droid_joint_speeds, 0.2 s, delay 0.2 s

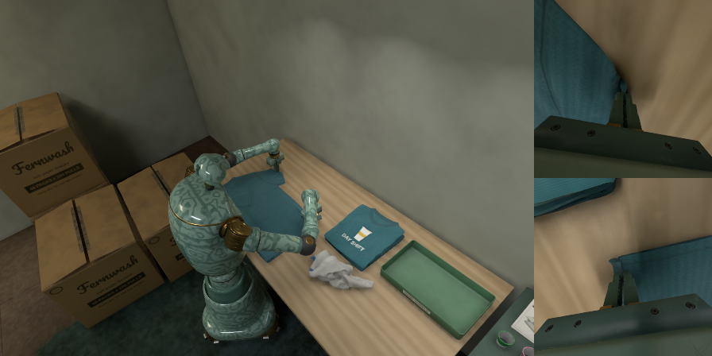R joints 69 29 -68 89 100 -115 -2, 527 -150 15, 1 0 -100, -100 -7 -1, 5. L joints 70 33 -53 57 95 -111 -35, 617 347 21, 1 1 -100, 100 6 1, 3. Torso joints 277. Base. Camera -119 -1101 1428, 31 68 -67, 84 -52 -14

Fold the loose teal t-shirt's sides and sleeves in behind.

[-0.02, 0.16, 0.01, 0.36, -0.03, 0.00, 0.18, 0.95, -0.10, 0.44, 0.01, 0.92, 0.30, -0.19, 0.55, 0.96, 0.002, 0.000, 0.000, 0.00]
